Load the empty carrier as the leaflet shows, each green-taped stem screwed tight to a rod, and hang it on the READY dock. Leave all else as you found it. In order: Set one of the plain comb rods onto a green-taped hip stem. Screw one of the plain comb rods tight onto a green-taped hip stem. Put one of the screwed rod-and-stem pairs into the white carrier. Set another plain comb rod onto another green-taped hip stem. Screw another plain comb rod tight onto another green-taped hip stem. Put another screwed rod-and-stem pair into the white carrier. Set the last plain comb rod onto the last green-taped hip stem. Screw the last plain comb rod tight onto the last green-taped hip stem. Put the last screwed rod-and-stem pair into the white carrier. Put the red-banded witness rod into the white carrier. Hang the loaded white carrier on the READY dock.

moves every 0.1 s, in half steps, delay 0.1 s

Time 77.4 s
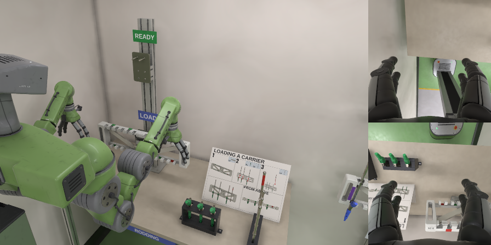C528 R489676500500600500405500533126t518426646i518574647m482574647r482426647e460641434 L359676543500600500595500467126t518574647i518426647m482426647r482574647e352640471

hold
B500499500
B498492499
L499498497 B495481496
B492469494
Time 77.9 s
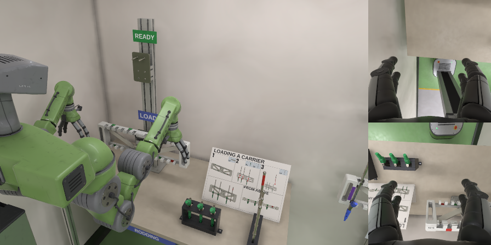C528 R490676500500600500406500533126t518426646i518574647m482574647r482426647e461640433 L359676543500600500594500467126t518574647i518426647m482426647r482574647e353640470

B490459492
R514500486 B487451491
R508500490 B485445490
B485442490
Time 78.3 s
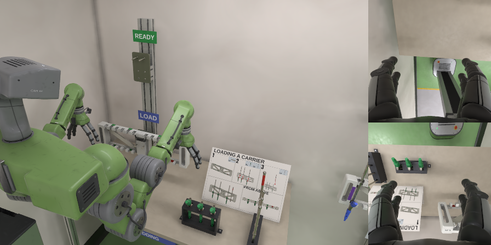C528 R507676488500600500406500535126t518426646i518574647m482574647r482426647e477640422 L377676534500600500594500465126t518574647i518426647m482426647r482574647e369639461

B486442490
B486445490
B487450491
B489458492
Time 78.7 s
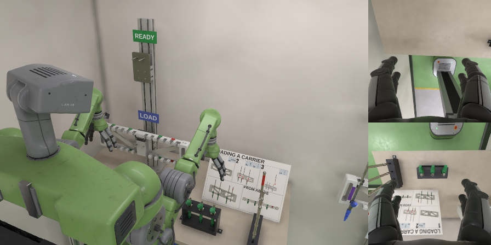C528 R534676468500600500407500538126t518426646i518574647m482574647r482426647e503640402 L406675518500600500593500462126t518574647i518426647m482426647r482574647e396640445

B492467494
B495478496
hold
hold
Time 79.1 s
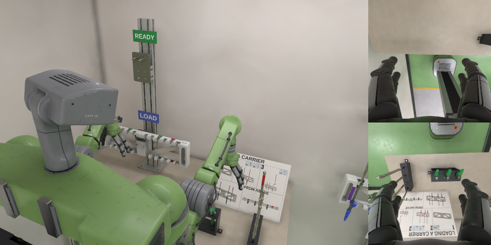C528 R546676458499600500408499539126t518426646i518574647m482574647r482426647e511640395 L419675511499600500592501461126t518574647i518426647m482426647r482574647e405640440

hold
hold
hold
hold
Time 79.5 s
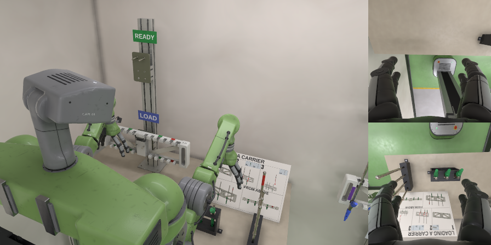C528 R544676460500600499408500539126t518426646i518574647m482574647r482426647e511640395 L417676513500600500592500461126t518574647i518426647m482426647r482574647e406640440

hold
hold
hold
hold
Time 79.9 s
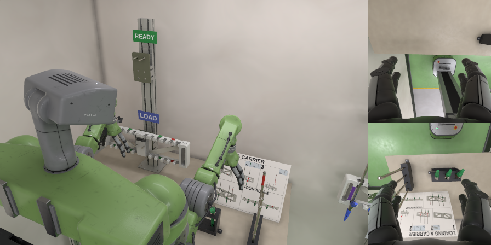C528 R546676458500600500408500539126t518426646i518574647m482574647r482426647e512640395 L419675511500600500592500461126t518574647i518426647m482426647r482574647e406640440

hold
R507494505504504500500t500501500 L506502502503504497500t500499500i500501500m500501500r500499500
R520488510509508499500t500502500i500498500m500498500r500502500 L519504506508508497500t500497500i500503500m500503500r500497500
R535480521514514497500t500504502i500494502m500494502r500506502 L535506510515514495500t500496501i500505502m500505502r500495502
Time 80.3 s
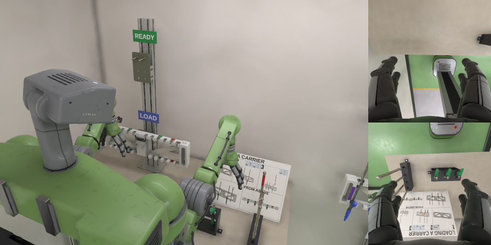C528 R546675460500600501408500540126t518426646i518574647m482574647r482426647e512641395 L418676512501600501592500460126t518574647i518426647m482426647r482574647e406640440

R546474530519518495500t500502500i500498500m500498500r500502500 L546510515520522493500t500498500i500502500m500502500r500498500
R558466537527522492500t500502501i500498501m500498501r500502501e532522522 L555514518525530493500t500499500i500501500m500501500r500499500e507532503
R568458541533526488500t500505501i500493502m500493502r500507502 L563516522526538494500t500496501i500506501m500506501r500494501
R573454539541528478500t500503499i500497499m500497499r500503499 L568512519531546498500t500499499i500500499m500500499r500500499
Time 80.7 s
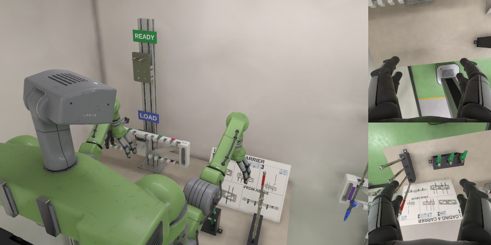C528 R557669468505599516415495553125t518429647i518570648m482570648r482430648e519645400 L430679517507599515582503443124t518570647i518430647m482430647r482570647e409650439

R575454529547526470500 L572510519534552501500t500494499i500505499m500505499r500495499
R569462516547520461500t500502499i500500498m500500498r500500498 L569506516533556505500t500494500i500502500m500502500r500498500
R566468503543516453500t500503500i500498499m500498499r500502499 L566502512530558510500t500496501i500506501m500506501r500494501
R555474492539514447500t500504500i500496500m500496500r500504500 L562498513528560516500t500501500i500501500m500501500r500499500
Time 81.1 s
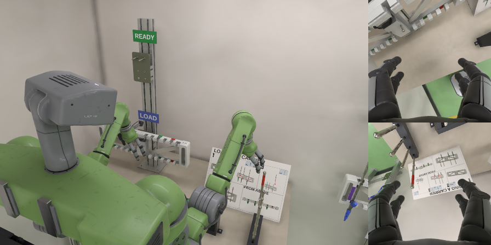C528 R573661475531585543424495565116t518433647i518566647m482566647r482434647e521661400 L445681522514593533555521419113t518564647i518435647m482435647r482565647e415661437

R545478484534512443500t500504500i500496500m500496500r500504500e459580453 L557496513525560517500t500497499i500506499m500506499r500494499
R539482475529512441500t500503500i500496500m500496500r500504500 L554492511523560518500t500491499i500509499m500509499r500491499
R532484465523512438500t500503500i500496500m500496500r500504500 L550488510521560522500t500490499i500510499m500510499r500490499
R526488459516512435500i500496500m500496500r500504500 L549488507521560524500t500491500i500510500m500510500r500490500
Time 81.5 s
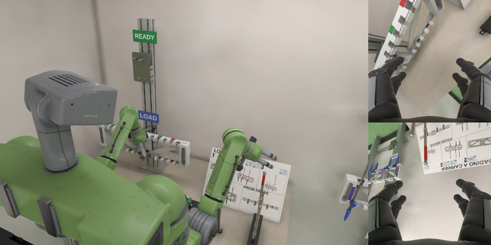C528 R584656472563554555431509571106t518438647i518561647m482561647r482439647e513678390 L458680525518589542511540409099t518558646i518443647m482443647r482557647e420664439

R522490453512514434500t500505500i500496500m500496500r500504500 L549486507518560525500t500494500i500505500m500505500r500495500
R518494451506514433500t500503500i500496500m500495500r500504500 L547486506515560526500t500494500i500505500m500505500r500495500
R515496448502516434500t500505500i500495500m500495500r500505500 L547484506513560525500t500494500i500505500m500505500r500495500
R513498447495514433500t500502500i500495500m500495500r500505500 L544484503511560526500t500493500i500505500m500505500r500495500
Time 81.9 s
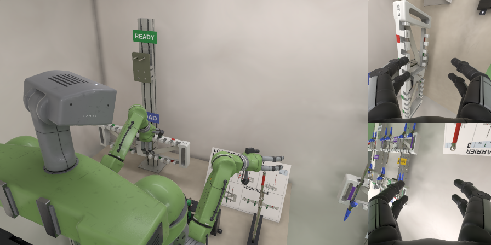C528 R590653462585516550447533578098t518443647i518556647m482556647r482444647e505693378 L468677528520588544464548420083t518549646i518450647m482450647r482550647e425662442

R511500446491512433500t500505500i500495500m500495500r500505500 L541484500508560527500t500492500i500505500m500505500r500495500
R512502444486510436500t500507500i500495500m500495500r500505500 L540486497505560526500t500493500i500505500m500505500r500495500
R512504444478506437500t500505500i500495500m500495500r500505500 L538486496503560525500t500494500i500507500m500507500r500493500
R514506445471502440500t500503500i500495500m500495500r500505500 L536486491500562526500t500496500i500505500m500505500r500495500
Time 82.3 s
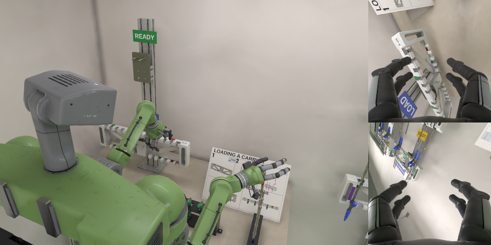C528 R594652451587479544475558578085t518449647i518551647m482550647r482449647e499703366 L477674528521590538425540448068t518540646i518456647m482456647r482544647e431656446

R513508447465500444500t500503500i500495500m500495500r500505500 L534484486497562527500t500496500i500507500m500507500r500493500
R513512447462500445500t500502500i500495500m500495500r500505500 L531482478496562526500t500496500
R510516446459500446500t500505500i500495500m500495500r500505500 L527480472495560524500t500496500i500507500m500507500r500493500
R506522444456498449500t500503500i500495500m500495500r500505500e495516485 L525480467493560523500t500495500e534476523
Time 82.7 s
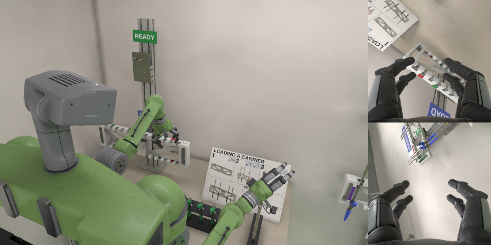C528 R596653441576460551499578563077t518452647i518546647m482545647r482454647e497706359 L484672525519594528405524483057t518536646i518463647m482463647r482537647e435648449

R501524444455496451500t500506500i500495500m500495500r500505500e496506488 L522478462488562523500t500493500i500507500m500507500r500493500e535472519
R495530444456496454500t500503500i500495500m500495500r500505500 L519476454486560523500t500496500e529452508
R491536444456496454500t500506500i500495500m500495500r500505500 L514476450487556521500t500496500i500505500m500505500r500495500e520434493
R485546446457496452500i500495500m500495500r500505500e500504494 L511478448489552517500t500496500i500505500m500505500r500495500e514432486
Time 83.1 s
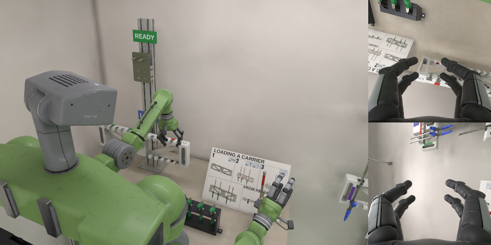C528 R597659431560455566528589535066t518457647i518540647m482540647r482460647e494709354 L490668517512598514404508525044t518529646i518469647m482469647r482531647e442640452

R484554450458496450500t500505500i500495500m500495500r500505500 L505478452488544514500t500496500i500505500m500505500r500495500
R479566457460494449500t500505500i500495500m500495500r500505500 L502482458488536512500t500496500i500505500m500505500r500495500
R475574466464492446500t500505500i500495500m500495500r500505500 L500488468492528510500t500496500i500505500m500505500r500495500
R473584476466490445500t500505500i500496500m500496500r500505500 L499492476495520507500t500499500i500502500m500502500r500498500
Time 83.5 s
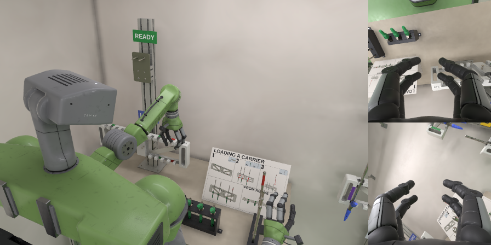C528 R593671421542460581559580509055t518463647i518534647m482534647r482465647e493710352 L492664507503600503417501556034t518525646i518475647m482475647r482525647e444628449

R473588482466486445500t500505500i500495500m500495500r500505500 L498494484496514505500t500496499i500507498m500507498r500493498
R474592489466484445500t500505500i500496500r500504500 Lt500499500i500502500m500502500r500498500
R477594497468482446500t500506500i500495500m500495500r500505500 L495498496t500498500i500504499m500504499r500496499
R482594508470480447500t500503500i500499500m500499500r500501500 Lt500494499i500509498m500509498r500491498
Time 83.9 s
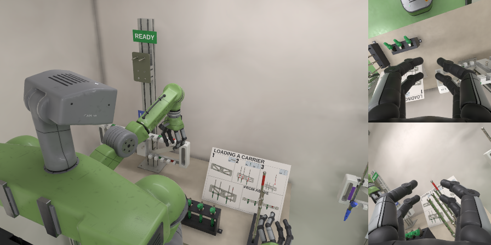C528 R588691417520469593585552499044t518469647i518529647m482529647r482471647e498711351 L492662504500600500424500565025t518521646i518480646m482480646r482520646e445625447

R485588515470478451500t500504499i500493499m500493499r500507499 Lt500499500i500501500m500501500r500499500
R488578519473480456500t500503500i500498500m500498500r500502500 L496498498t500501501i500497501m500497501r500503501
R492568520477482462500t500503499i500496499m500496499r500504499
R494552519480484470500t500507499i500492498m500492498r500508498
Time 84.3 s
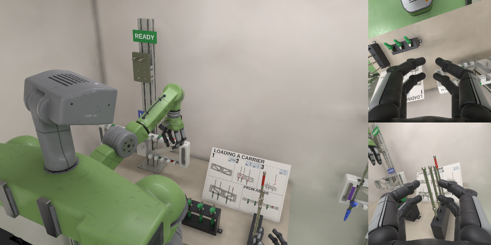C528 R584713420496487599599515506034t518475646i518524646m482524646r482476646e511709352 L492662504500600500424500565023t518520646i518482646m482481646r482518646e445625447

R496540516483486478500t500501500i500499500m500499500r500501500
R496526509487490484500t500503499i500495499m500495499r500505499
R496516505491494490500t500499501i500503501m500503501r500497501
R495508502
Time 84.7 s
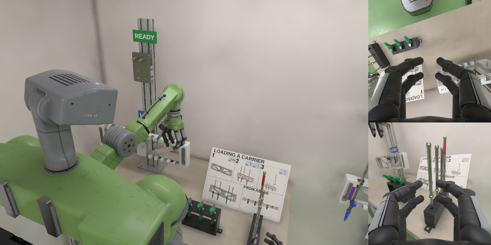C528 R583721423486498599599502514027t518478646i518521646m482521646r482479646e516708353 L492662504500600500424500564025t518521647i518479646m482479646r482520646e445625447

Ri500503501m500503501r500497501
hold
R498496499
hold
hold
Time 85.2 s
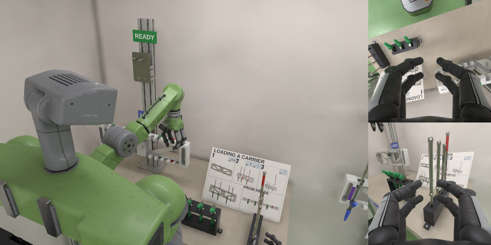C528 R583722423485500599599500515029t518477647i518523646m482523646r482477646e517707353 L492662504500600500424500564026t518521647i518479646m482479646r482521646e445625447

L495498496
R497496497 L493498495
L493498495
R496496498
hold
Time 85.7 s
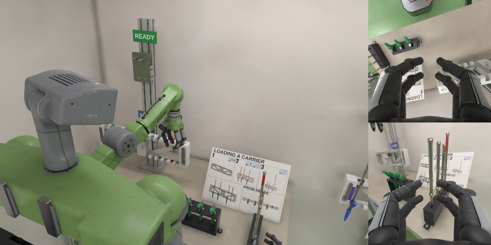C528 R583722423485500599599500515029t518477647i518523646m482523646r482477646e517707353 L492662503500600500424500564026t518521647i518479646m482479646r482521646e445625447

hold
R497500512
R497500527t500501500i500498500m500499500r500501500
R496500542t500504499i500495499m500495499r500505499
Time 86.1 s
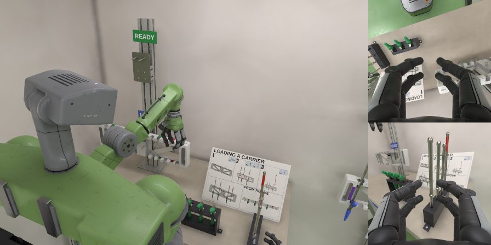C528 R583722426485500599599500515029t518478647i518523646m482522646r482478646e517707354 L492662503500600500424500564026t518521647i518479646m482479646r482521646e445625447

R495500548t500502500i500498500m500498500r500502500
R494500541t500502500i500498500m500498500r500502500
R493498527t500506498i500493498m500493498r500507498
R495498513t500502500i500498500m500498500r500502500
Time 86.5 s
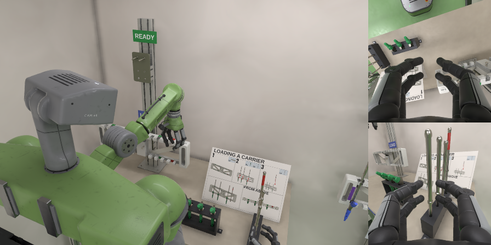C528 R582722435485500599599500515021t518481646i518519646m482519646r482481646e517707357 L492662504500600500424500564026t518521647i518479646m482479646r482521646e445625447

Rt500499501i500501501m500501501r500499501
Rt500497501
hold
R497498501i500501500
R496496509
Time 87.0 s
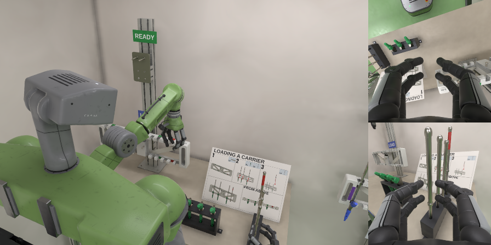C528 R582722435485500599599500515022t518481647i518519647m482519647r482481647e517707357 L492662503500600500424500564026t518521647i518479646m482479646r482521646e445625447

R496496516m500499500r500501500
R495496517
R494498515
R494498508
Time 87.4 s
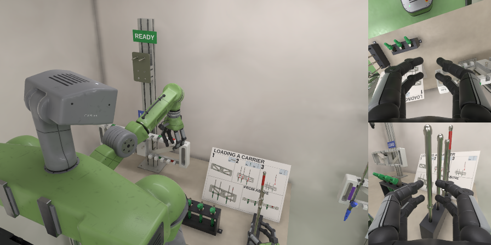C528 R582722439485500599599500515023t518481646i518519647m482519647r482481647e518707358 L492662503500600500424500564026t518521647i518479646m482479646r482521646e445625447

R497498503
hold
Rt500502500i500497500m500497500r500503500
Rt500505500i500495500m500495500r500505500
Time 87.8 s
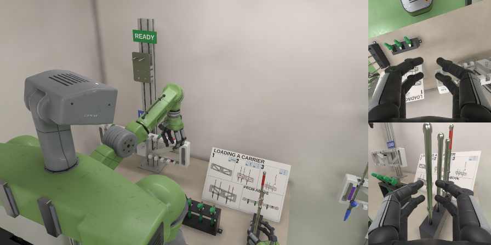C528 R582722440485500599599500515023t518481646i518519647m482518647r482482647e518707358 L492662503500600500424500564026t518521647i518479646m482479646r482521646e445625447

Rm500495500r500505500
Rt500505500i500495500m500495500r500506500
Rt500505500i500495500m500495500r500505500
Ri500495500m500495500r500506500
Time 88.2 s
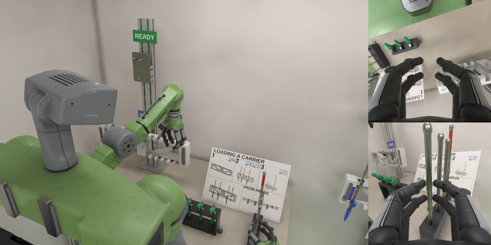C528 R582722440485500599599500515011t518486646i518514647m482513647r482487647e518707358 L492662503500600500424500564026t518521647i518479646m482479646r482521646e445625447

Rt500505500i500495500m500499500r500501500
Rt500503499i500495498m500494498r500506498
Rt500508496i500488494m500486493r500513493
Rt500512494i500481490m500479490r500520490
Rt500513493i500481490m500479489r500521489
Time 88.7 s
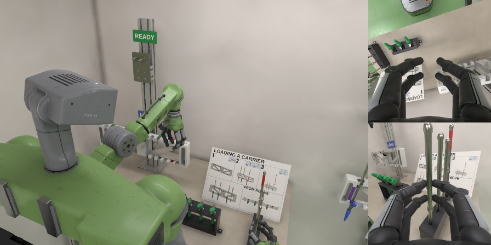C528 R582722440485500599599500515006t518489646i518511646m482511647r482489647e518707358 L492662503500600500424500564026t518521647i518479646m482479646r482521646e445625447

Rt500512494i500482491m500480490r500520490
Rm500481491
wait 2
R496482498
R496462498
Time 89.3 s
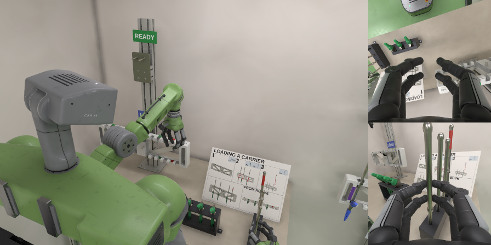C528 R582722440485500599599500515004t518490646i518510646m482510646r482490646e518707358 L492662503500600500424500564026t518521647i518479646m482479646r482521646e445625447

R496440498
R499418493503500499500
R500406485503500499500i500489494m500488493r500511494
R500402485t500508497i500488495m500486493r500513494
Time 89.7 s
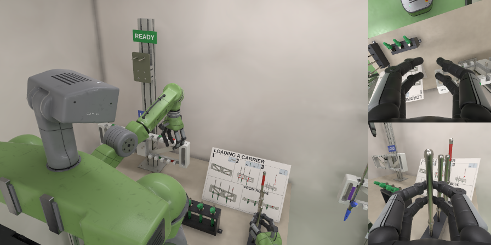C528 R581707441485500599599500515000t518495644i518505643m482505645r482496644e516707358 L492663504500600499423500564026t518521647i518479646m482479646r482521646e445625447

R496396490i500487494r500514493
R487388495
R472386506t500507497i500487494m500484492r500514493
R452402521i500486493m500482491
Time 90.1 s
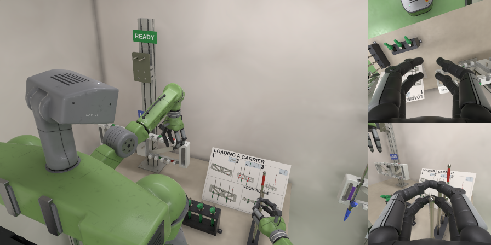C528 R579686441485500599599500515000t518495644i518504644m482507646r482498644e516705358 L492662503500600500424500565026t518521647i518479646m482479646r482521646e445625447

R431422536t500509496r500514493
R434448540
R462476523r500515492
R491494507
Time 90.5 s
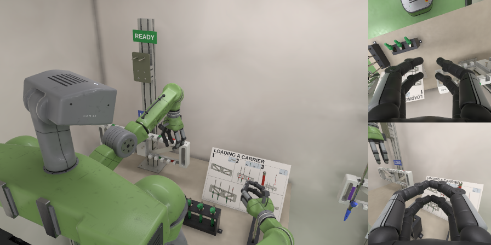C528 R568674448485500599599500515000t518494645i518505645m482507646r482497644e512705359 L491662503500600500424500565026t518521647i518479646m482479646r482521646e445625447

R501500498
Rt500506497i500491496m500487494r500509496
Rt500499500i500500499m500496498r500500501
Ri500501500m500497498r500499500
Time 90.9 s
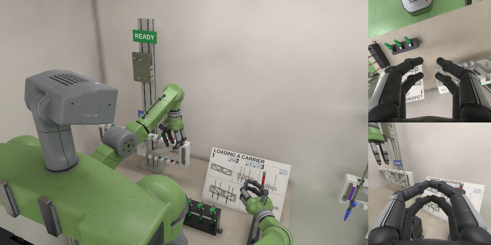C528 R568675448485500599599500515000t518494645i518506645m482507646r482496645e512705360 L492662503500600500424500564026t518521647i518479646m482479646r482521646e445625447

hold
R497498497i500499500
R507500483t500497501i500504501m500503501r500496501
R520502467t500495501i500506501m500506501r500493501
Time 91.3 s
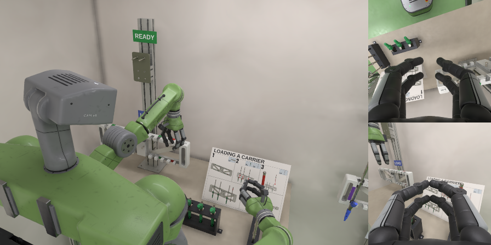C528 R568674447485500599599500515000t518493645i518507645m482507645r482494645e512705360 L492662504500600500424500564026t518521647i518479646m482479646r482521646e445625447

R533504447i500505501
R541510432t500495501i500505501m500506501r500494501
R545522428t500496500i500504500m500505500r500495500
R542538429t500496500i500505500m500504500r500495500
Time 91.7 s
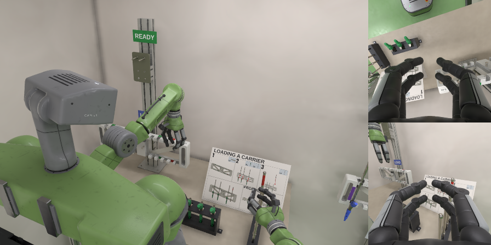C528 R578678434485500599599500515011t518486647i518513647m482514647r482486646e516704356 L492662503500600500424500564026t518521647i518479646m482479646r482521646e445625447

R534560443t500496500i500505500m500504500r500496500
R524578462
R512590481t500497500i500503500m500503500r500497500
R502596494t500496500i500503500m500503500r500496500
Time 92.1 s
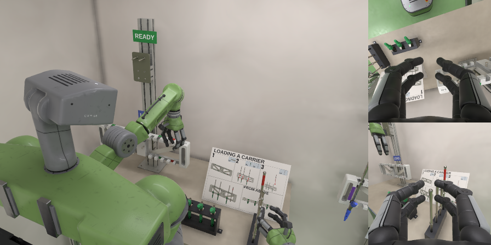C528 R584693425485499599599500515020t518482647i518518647m482518647r482482646e517705354 L492662503500600500424500564026t518521647i518479646m482479646r482521646e445625447

R497596501i500503500m500503500
R497594503t500497500i500503500m500503500r500497500
R495586502
R497574501t500498500i500502500m500502500r500498500
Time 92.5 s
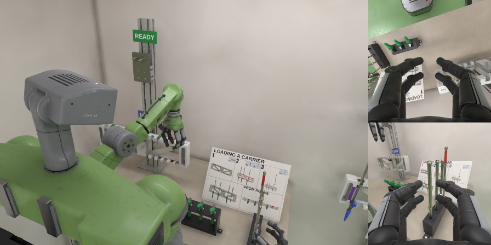C528 R584712426485499599599500515026t518478647i518521647m482521647r482479646e517706354 L492662503500600500424500564026t518521647i518479646m482479646r482521646e445625447

R497554501
R497532501
R496514498
hold
